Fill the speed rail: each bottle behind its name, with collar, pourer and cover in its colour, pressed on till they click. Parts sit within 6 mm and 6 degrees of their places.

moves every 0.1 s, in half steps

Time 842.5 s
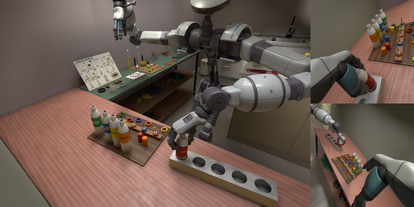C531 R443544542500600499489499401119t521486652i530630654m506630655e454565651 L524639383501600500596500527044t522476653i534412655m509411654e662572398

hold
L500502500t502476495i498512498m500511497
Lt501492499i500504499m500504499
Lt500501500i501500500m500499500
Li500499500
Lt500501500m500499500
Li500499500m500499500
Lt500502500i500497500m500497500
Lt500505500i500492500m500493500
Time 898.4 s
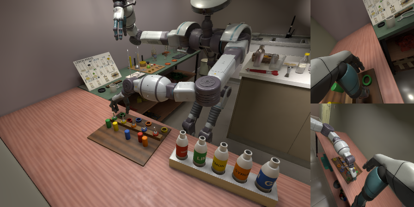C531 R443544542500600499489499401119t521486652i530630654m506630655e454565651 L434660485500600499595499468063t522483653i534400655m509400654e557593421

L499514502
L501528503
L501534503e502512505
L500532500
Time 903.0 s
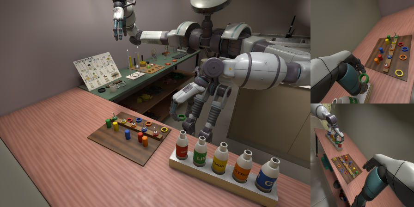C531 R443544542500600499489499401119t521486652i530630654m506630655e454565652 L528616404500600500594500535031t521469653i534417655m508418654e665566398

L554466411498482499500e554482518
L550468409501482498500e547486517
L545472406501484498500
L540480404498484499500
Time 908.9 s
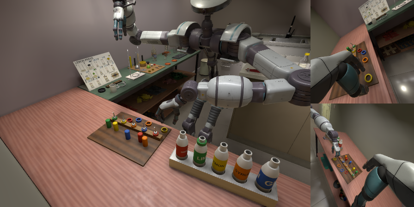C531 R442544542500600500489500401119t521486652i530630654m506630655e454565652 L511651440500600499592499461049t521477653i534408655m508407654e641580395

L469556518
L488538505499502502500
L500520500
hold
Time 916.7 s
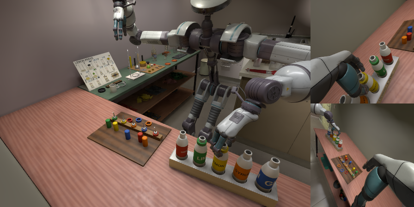C531 R443544542500600499489499401119t521486652i530630654m506630655e454565652 L562626363501600500584499554049t521477653i534407655m509407654e692564411

L499454502
L499432511
L496424525
L489442548500504500500
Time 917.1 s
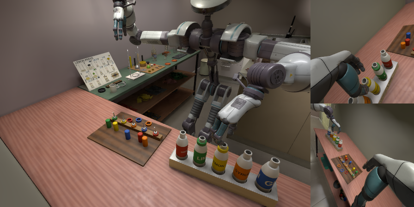C531 R443544542500600499489499401119t521486652i530630654m506630655e454565652 L561611367500600500584500554049t521477653i533407655m509407654e693563412

L483474570500510500500
L476506587500514500500e499496497
L471526593500516500500e496496496
L462534593500516500500
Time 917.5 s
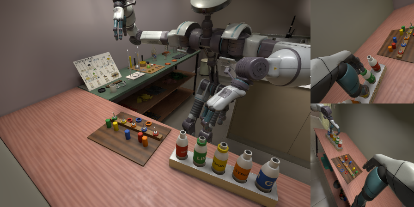C531 R443544542500600499489499401119t521486652i530630654m506630655e454565652 L555613385500600499589500545049t521477653i533407655m509407654e693562412

L454538591503516499500
L447540587503516499500
L443540586502516501500
L442538585500516500500
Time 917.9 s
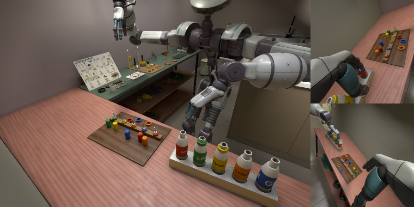C531 R443544542500600500489500401119t521486652i530630654m506630655e454565652 L545621401501600500594499535049t521477653i533407655m509407654e684565407

L441538582500516500500
L439536581502516501500e429516471
L437538580502516501500e422514472
L435538579500516500500
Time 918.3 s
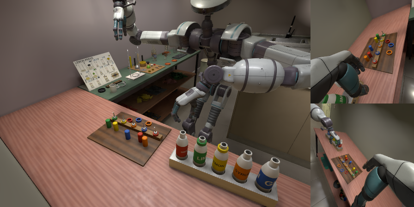C531 R443544542500600500489500401119t521486652i530630654m506630655e454565651 L530630421501600500597499523049t521477653i533407655m509407654e669568400

L435538579500516500500
L434538577500516500500
L433538576502514501500
L431538575501514503500e405530488
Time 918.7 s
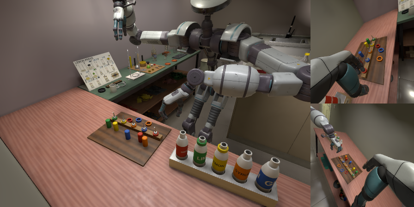C531 R443544542500600500489500401119t521486652i530630654m506630655e454565651 L515638437501600500599499512049t521477653i533407655m509407654e650575395

L428538571499516502500
L424536567499516502500
R500500500 L423536564500516500500
L418538557500516500500e397528509
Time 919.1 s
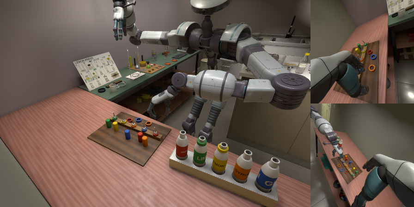C531 R443544542500600500489500401119t521486652i530630654m506630655e454565651 L499646451501600500600499500049t521477653i533407655m509407654e628582394

L413540548502516501500e400524512
L420548538501512503500e413530517
L436556530499508502500
L460550518
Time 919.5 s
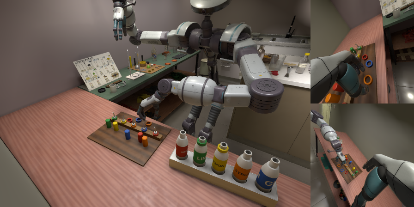C531 R442544542500600500489500401119t521486652i530630654m506630655e454565651 L483656458502600500600498491049t521477653i533407655m509407654e608588397

L484538505
L498520499501500503500
hold
hold
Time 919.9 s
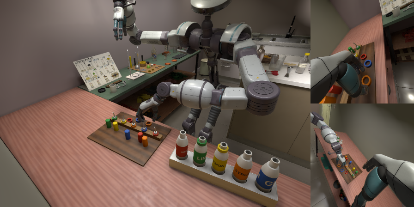C531 R443544542500600499489499401119t521486652i530630654m506630655e454565651 L482660458501600500600499491049t521477653i533407655m509407654e606592398

hold
L500514500
L500528500
L501536498
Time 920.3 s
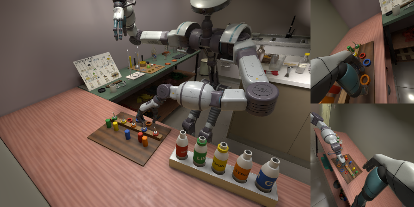C531 R443544542500600499489499401119t521486652i530630654m506630655e454565652 L482664458501600500600499491049t521477653i533407655m509407654e607593399

L501530498
L500518500
hold
hold
hold
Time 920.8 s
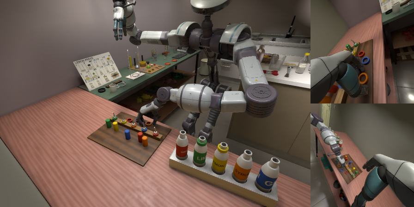C531 R443544542500600499489499401119t521486652i530630654m506630655e454565652 L482667458500600500600500491049t521477653i533407655m509407654e607596400

Lt500495500i500504500m500503500
Lt500492500i500507500m500506500
Lt500489500i500510500m500509500
Lt500490500i500510500m500511500
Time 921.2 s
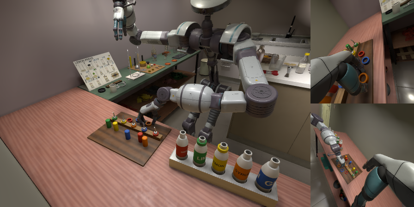C531 R443544542500600499489499401119t521486652i530630654m506630655e454565652 L482667458501600500600499491034t521469653i534414655m509414654e607596399

Lt500496500i500505500m500504500
Lt500499499i500502499m500499500
Lt501494498i499503499m500500499
Lt501490498i499505499m500503499
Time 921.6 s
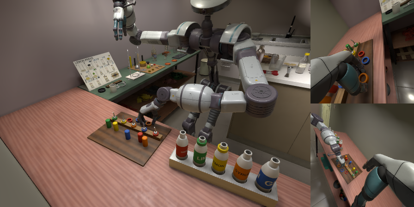C531 R443544542500600499489499401119t521486652i530630654m506630655e454565652 L482667458501600500600499491033t521469653i534416655m509416654e607596399

Lt501489498i499506499m500504499
Lt501492499i499505499
L500490500e497486496
L501468498
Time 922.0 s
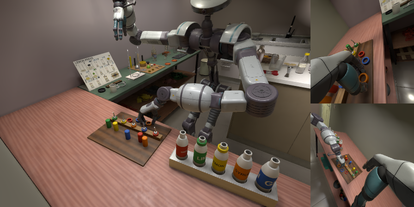C531 R443544542500600499489499401119t521486652i530630654m506630655e454565652 L482666458500600500600500492032t521469653i533416655m509417654e607595399

L515446492
L540436482500496500500
L566440471500492500500
L582448461500490500500t501490498i500506499e590462482
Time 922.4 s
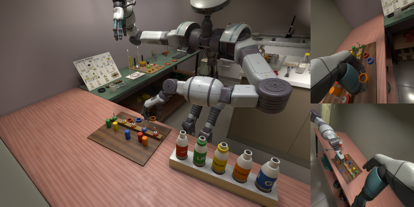C531 R442544542500600499489499401119t521486652i530630654m506630655e454565652 L490654455500600499600500494032t521469653i533416655m509417654e615588396

L591460452501488498500t501489497i500507498e601462486
L591464445501486498500t501488497m499504498e606464491
L586468440501486498500i499507498e607468496
L580464435501486498500e606466502
